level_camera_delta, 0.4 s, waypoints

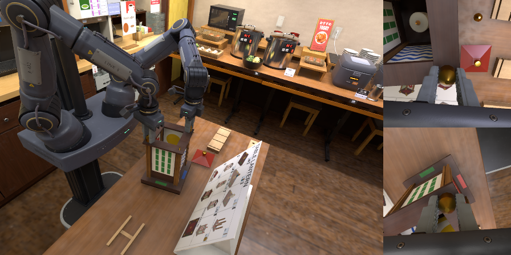R -103 520 589, 0 100 0, -76 0 65, 23. L 49 520 674, 0 100 0, 42 0 91, 23. Base. Camera 772, 7 61 79, 99 -11 0

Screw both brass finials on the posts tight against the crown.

R500499500501547500515 L500500500500547500515 B500500500
